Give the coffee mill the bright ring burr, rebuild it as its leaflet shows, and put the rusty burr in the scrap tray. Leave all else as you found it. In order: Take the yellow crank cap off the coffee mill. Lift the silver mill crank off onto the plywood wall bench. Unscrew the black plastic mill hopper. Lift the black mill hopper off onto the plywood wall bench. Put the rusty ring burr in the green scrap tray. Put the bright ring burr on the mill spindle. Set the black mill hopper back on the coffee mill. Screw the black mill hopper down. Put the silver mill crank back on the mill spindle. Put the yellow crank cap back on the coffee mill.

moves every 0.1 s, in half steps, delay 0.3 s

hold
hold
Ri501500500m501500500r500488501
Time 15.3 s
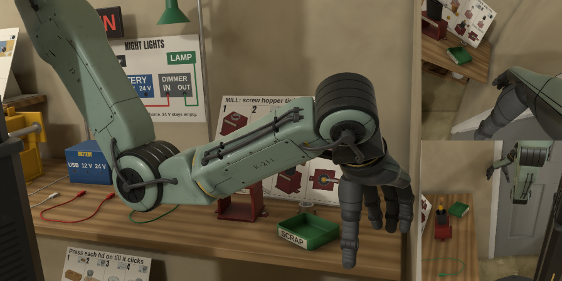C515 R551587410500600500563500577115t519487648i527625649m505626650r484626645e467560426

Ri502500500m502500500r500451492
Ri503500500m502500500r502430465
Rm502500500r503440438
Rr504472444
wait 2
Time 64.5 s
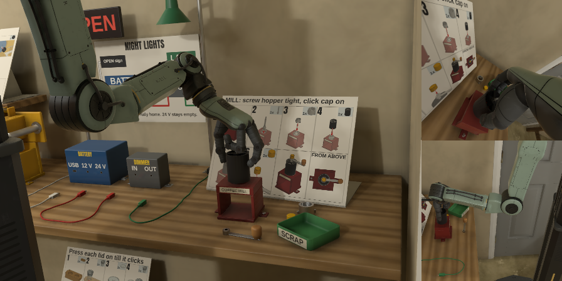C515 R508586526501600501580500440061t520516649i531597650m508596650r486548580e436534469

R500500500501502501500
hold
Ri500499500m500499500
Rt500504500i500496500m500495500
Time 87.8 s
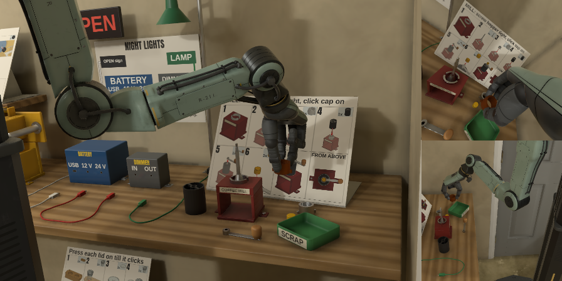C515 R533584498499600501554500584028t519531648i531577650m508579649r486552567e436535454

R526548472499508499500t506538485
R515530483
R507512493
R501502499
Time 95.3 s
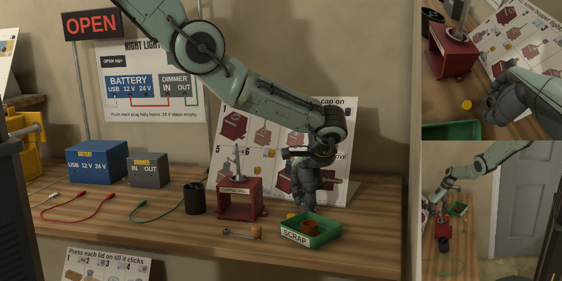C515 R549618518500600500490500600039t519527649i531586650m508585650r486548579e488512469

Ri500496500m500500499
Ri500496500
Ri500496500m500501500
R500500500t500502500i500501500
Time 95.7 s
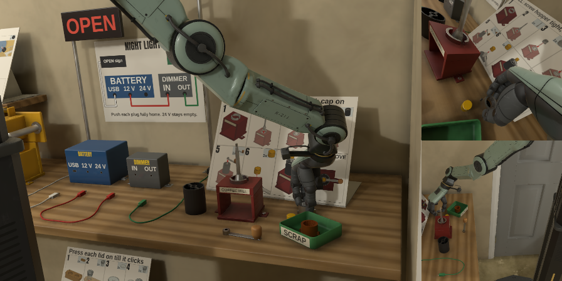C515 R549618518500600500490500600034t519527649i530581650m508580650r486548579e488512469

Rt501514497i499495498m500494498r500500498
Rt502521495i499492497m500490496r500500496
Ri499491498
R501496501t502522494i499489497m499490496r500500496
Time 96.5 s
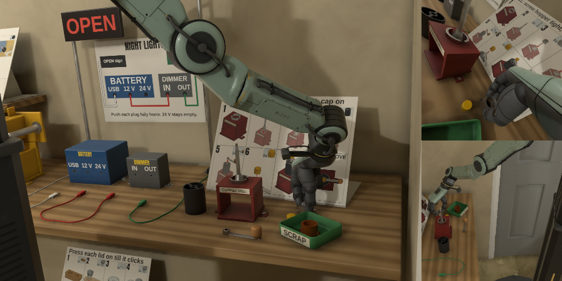C515 R549617518500600500490500600029t520530648i531579650m508579649r486548575e486514469

R489448503500506500500t504538486i497480493m499482493r500501497
R489448503500508500500r500501497
R484444504500508500500t504538485m500482492
R477436505500508500500r500501498
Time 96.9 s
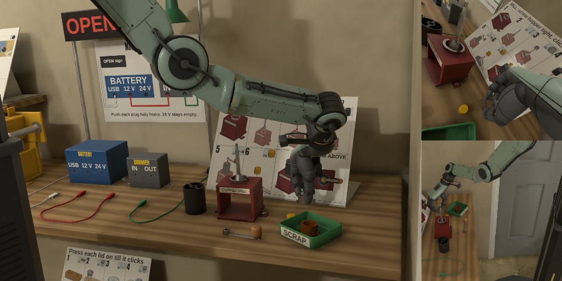C515 R548607518500600500493500600028t519531648i531578650m508578649r486549571e476521466

R472434505499508501500
R464430509500510503500
R457426510501510501500
R447424511500512500500
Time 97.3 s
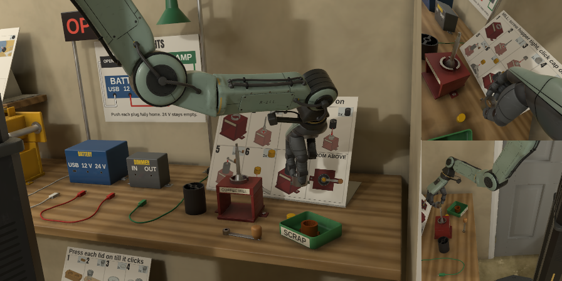C515 R544594519501600500500500600028t520531648i531578650m508578649r486551568e465527464

R437424512499512501500
R427430516500512503500
R420440518500514503500
R413458519500514503500
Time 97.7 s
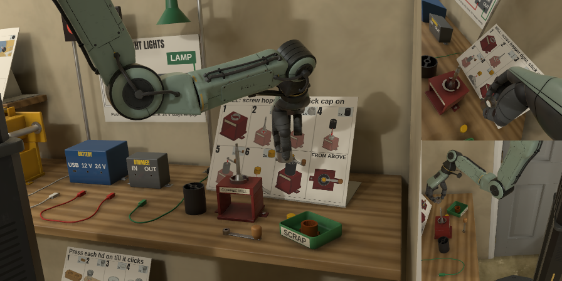C515 R533578521501600500509500600028t520531648i531578650m508578649r486551567e453531462

R413480519501512501500
R430504514501508501500
R459524509500506503500
R484538504
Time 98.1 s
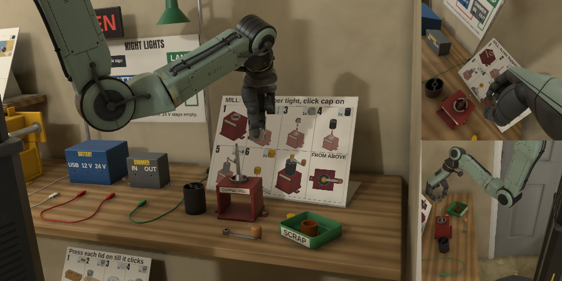C515 R515566524500600500519500598028t520531648i531578650m508578649r486551567e438535458

R496548501
R500552500
R500552500
R499550499
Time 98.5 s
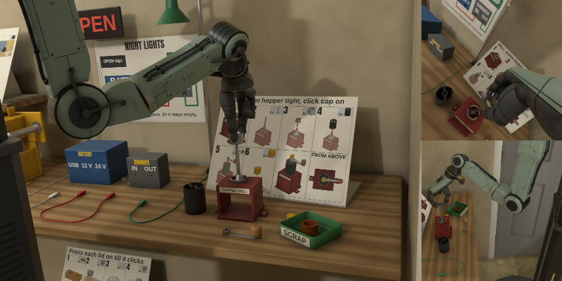C515 R507572526500600500523500597028t520531648i531578650m508578649r486551567e432535456

R499550499
R500548500
R500542500
R500528500
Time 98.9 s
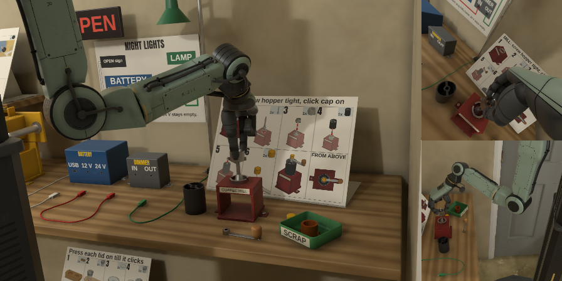C515 R507582526499600500523500597028t520531648i531578650m508578649r486551567e431535455

R500510500
hold
R500498500
hold
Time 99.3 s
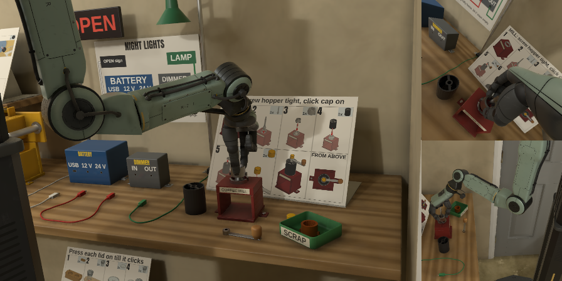C515 R507592526499600500523500597028t520531648i531578650m508578649r486551567e430535455

R500502500
R500504500500502497500
R500506500
R500506500500500500500
R500506500500504500500
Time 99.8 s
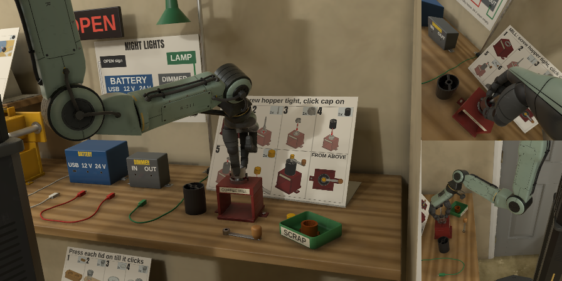C515 R508592526499600500523500597028t520531648i531578650m508578649r486551567e430535455

R501502499500512500500
R500500500500516500500
R500500500501518499500
R499502499
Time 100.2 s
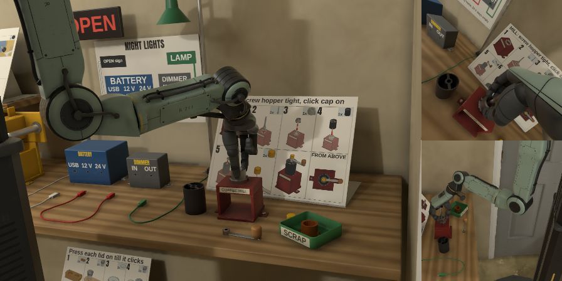C515 R508594526500600500526500597028t520531648i531578650m508578649r486551567e429536454

R500504500500498500500
R500506500499492501500
R500508500500492500500
R500506500
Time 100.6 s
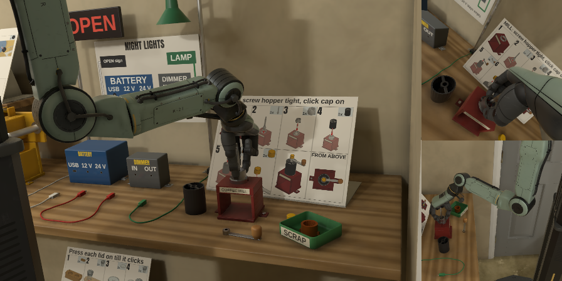C515 R508594526501600500534499594028t519531648i531578650m508579649r486551567e427536453

R500502500500498500500
hold
hold
Rt502520495i498489497m499491497
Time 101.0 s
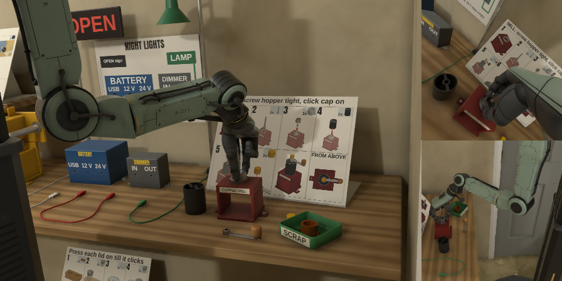C515 R508595526501600500530499595028t519531648i531578650m508579649r486551567e428536453

Rt500501500i500500501m500499500
Rt500499500i500501500m500501500
Ri500501500
Rt500500499i500501499m500501499
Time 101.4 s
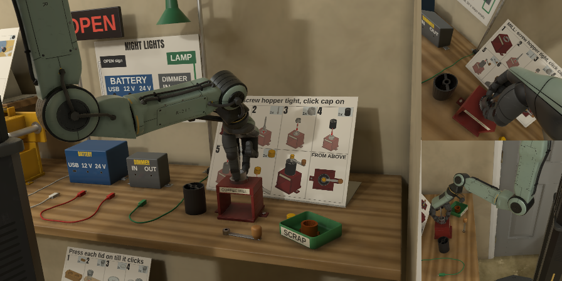C515 R508595526500600500530500595028t519531648i531578650m508579649r486551567e428536454

R499502499m500501500
Rt500496500i500505500m500505500r500500501
Rt500493500i500510500m500510500r500498506
Rt500490501i500512501m500515501r500497507
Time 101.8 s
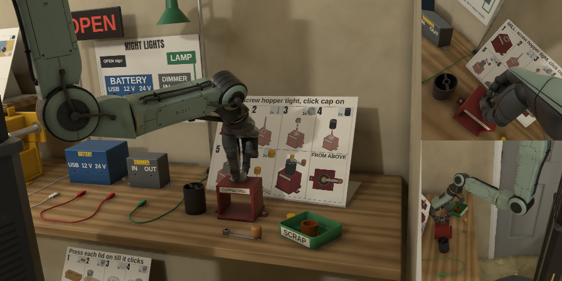C515 R508595526500600500530500595033t519528648i531580650m508580649r486551567e428536454

Rt500491500i500511500m500517500r500498508
R501500501t500491500i500510500m500511500r500500506
Rt500490500i500510500m500508500r500500505
Ri500508500
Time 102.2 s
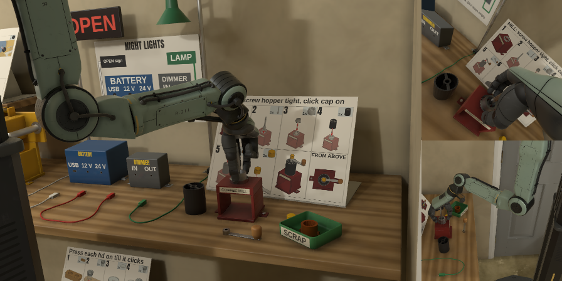C515 R507596526500600500530500595056t519519648i531593650m508595650r486548575e428536454

hold
hold
hold
R500488500
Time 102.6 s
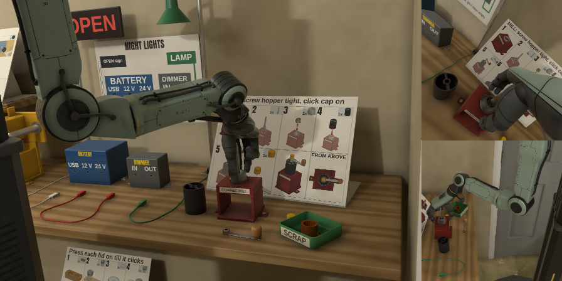C515 R508596526500600500530500595075t519510648i531603650m508603650r487548579e428536454

R500466500
R500442500
R500424500
R500418500
R500424500
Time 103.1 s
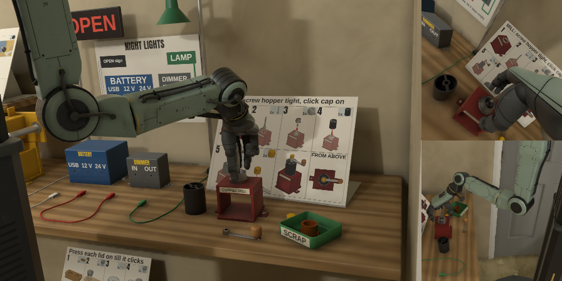C515 R508592526500600500530500595075t519509648i531604650m508603650r487548579e428536454

R494444503499498501500
R483474508499496501500
R464510515500492500500
R446542518500490500500
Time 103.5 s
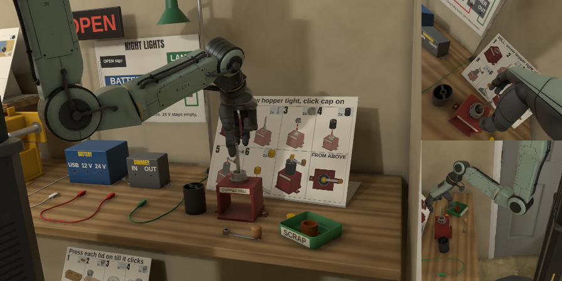C515 R507574526501600500530499595075t519509648i531604650m508603650r487548579e430535455

R432560521500490500500
R426568523501490501500
R424570525501488501500
R427568525500488500500
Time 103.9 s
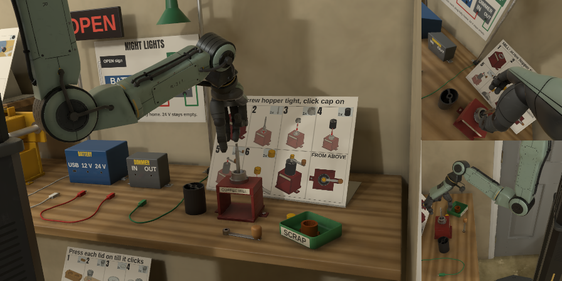C515 R500576529501600500525500597075t519509648i531604650m508603650r487548579e426536453

R440558521500492500500
R456544514503494500500
R471526508
R489510503501498501500
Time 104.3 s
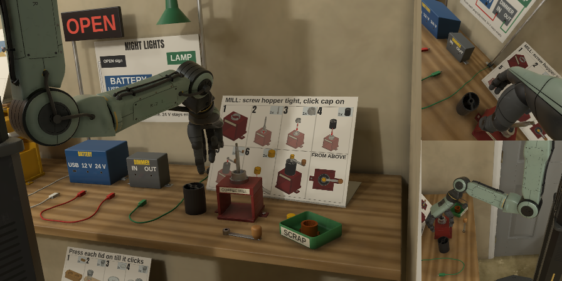C515 R482593534501600499516501599075t519509648i531604650m508603650r487548579e418535446

hold
hold
hold
hold
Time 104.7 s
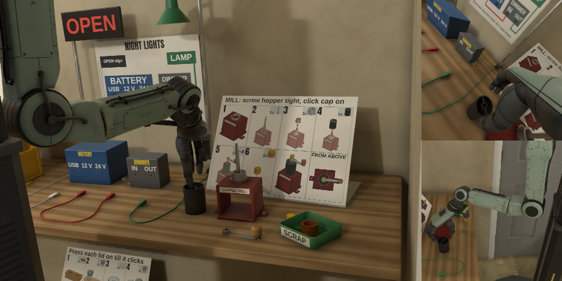C515 R477597536500600500513500599075t519509648i531604650m508603650r487548579e418535444

hold
hold
R499514501t501504500i500496500m500497500
R500528503t501505500i500498500m500499500
R500532503t501516500i499493500m500494500r500501498
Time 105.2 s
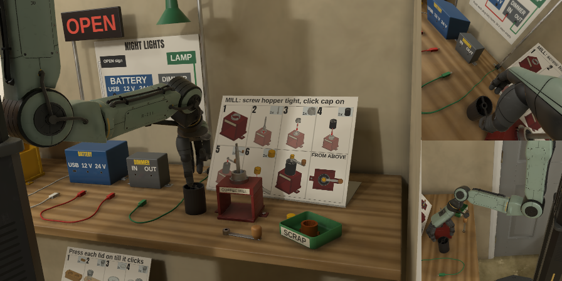C515 R477597536500600500513500599075t519509648i531604650m508603650r487548579e418535444

R499528501t500502500i500498500m500498500r500501500
R499528499t500506500i500496500m500496500
R499528499t500494500i500501500m500500501r500500501
R500526500m500500501
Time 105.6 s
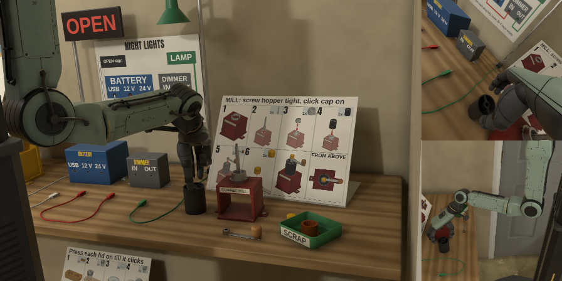C515 R477603536500600500513500599061t520519649i531599650m508600650r486549578e418535445

R500522500i500501500m500501500
R500512500
hold
R500500500
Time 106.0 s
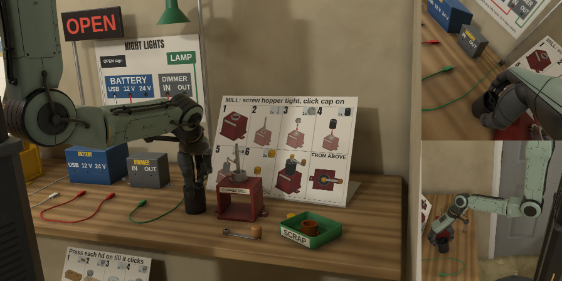C515 R477609536500600500513500599065t520515649i531599650m508599650r486549579e419535446

hold
Rt500502500i500498500m500498500
Rt500506500i500495500m500495500
hold
Ri500495500m500495500
Rt500504500i500495500m500495500
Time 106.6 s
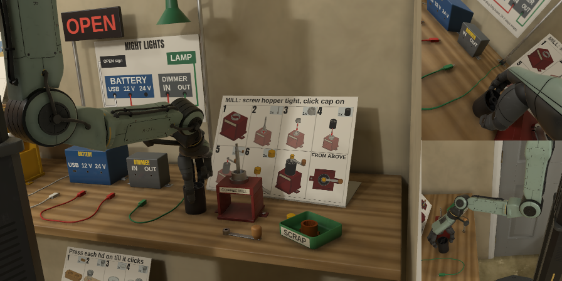C515 R477610536500600500513500599065t520514649i531598650m508599650r486549579e419535446

Ri500499500m500495500
Rt500499500i500501500m500499500
Rt501515498i499493499m500494498r500500499
Rt502531493i499484497m500486496r500500496
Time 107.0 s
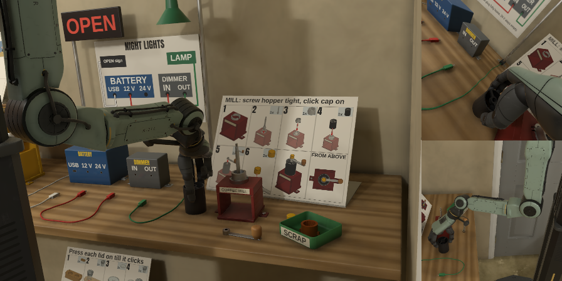C515 R477610536500600500513500599054t520519649i531592650m508592650r486549579e419535446

Rt504543487i498478495m500480493
R500496500t503541488r500500496
R500480500t503542487i497477495m499478493r500500497
R500458500500498500500r500500497
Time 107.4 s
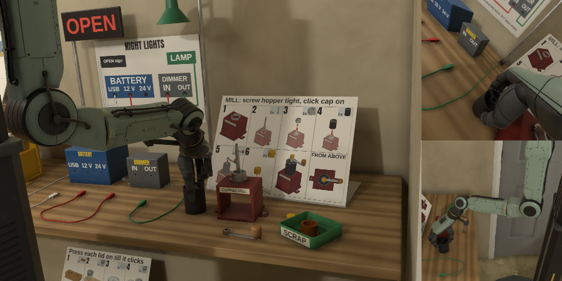C515 R477610536500600500513500599051t520521648i531592650m508591650r487549578e419535446

R504434499500496500500r500501497
R510416496500492500500
R519408493500490500500r500501497
R527406491500490500500
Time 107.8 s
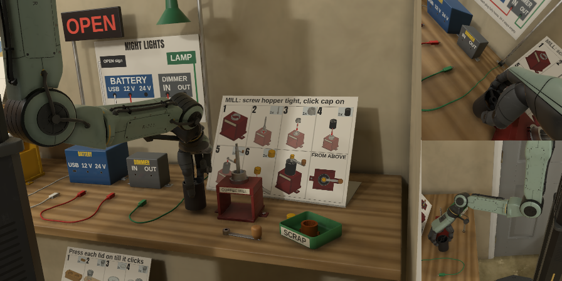C515 R477605536500600500513500599050t520522648i531591650m507590649r487549573e418535445

R534408490499490501500r500501497
R539410488499490501500
R544414486499490501500
R551416484499490501500
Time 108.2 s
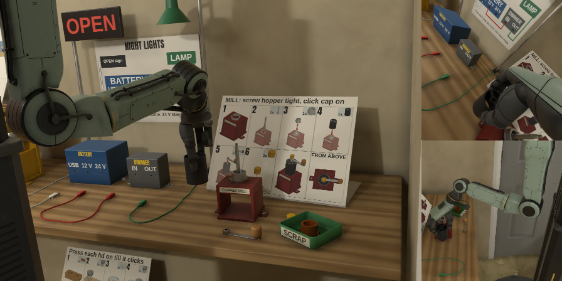C515 R481586535501600501506499600049t520522649i531591650m507590649r486550570e419535447

R560424482499490501500
R567434478499490501500
R571458477499490501500
R569480476499492501500
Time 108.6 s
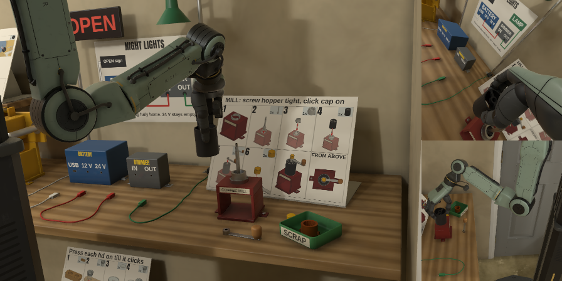C515 R491565531500600501498499600049t520522649i531591650m507590649r486551568e431535456

R547502483500494500500
R523516492499496499500
R506514497
hold
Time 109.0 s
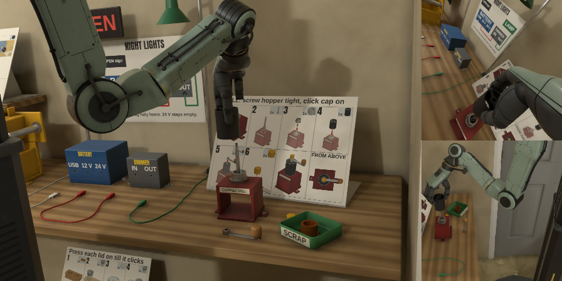C515 R506557526500600501491499600049t520522649i531591650m507590649r486551568e443534461

hold
hold
R503506500500494500500
R503516500500486500500
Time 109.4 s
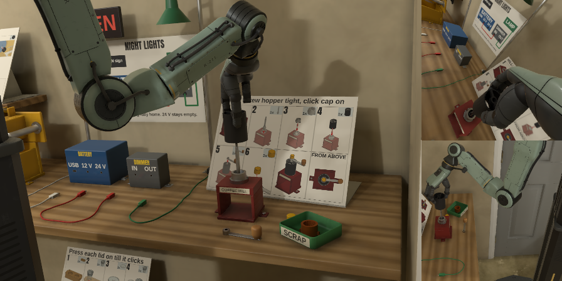C515 R507560526500600500490500599049t520522649i531591650m507590649r486551568e444534461

R503532500500476500500
R501546501500470500500
R500552500500468500500
R500552500500468500500
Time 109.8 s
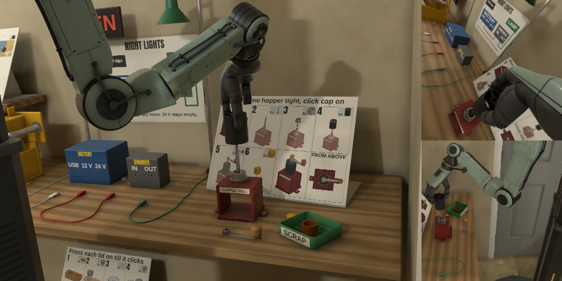C515 R508562526500600500482500598049t520522649i531591650m507590649r486551568e446533462

R500544500500470500500
R500536500500474500500
R500530500500478500500
R500530500500480500500
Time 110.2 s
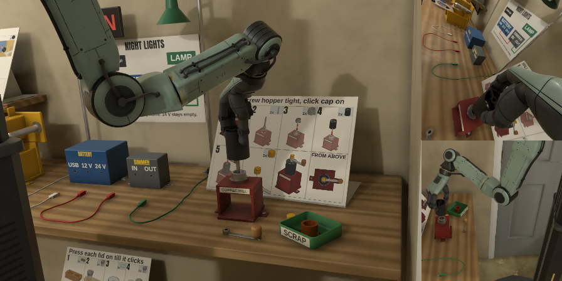C515 R508574526500600500459500591049t520522649i531591650m507590649r486551568e450532464

R500528500500482500500
R500526500500482500500
R500522500500482500500
R500518500500486500500
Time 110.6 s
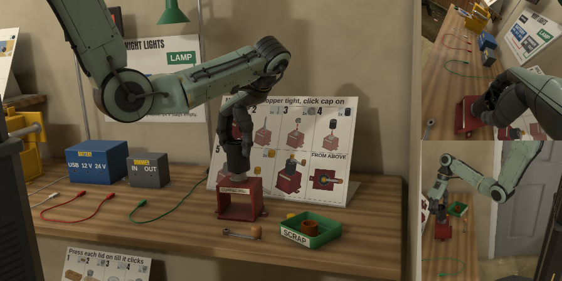C515 R508581526500600500444500583049t520522649i531591650m507590649r486551568e453531466

R500510500t502542487r500501499
hold
R501502501501500499500
hold
